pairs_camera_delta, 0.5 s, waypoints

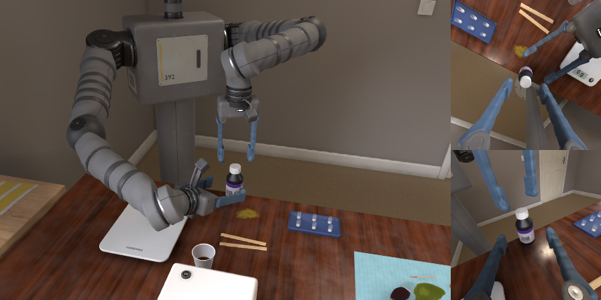R -3 104 1018, 52 -7 85, 83 30 -48, 91. L 28 13 1016, -3 87 49, -99 4 -12, 62. Camera 656, 3 -87 -49

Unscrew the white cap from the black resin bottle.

R: position x=+34 y=-6 z=+57 rotation rx=+0.0 ry=-0.1 rz=+0.0 grip=-27 | L: position x=-1 y=+31 z=+19 rotation rx=-0.1 ry=+4.4 rz=+2.5 grip=-18
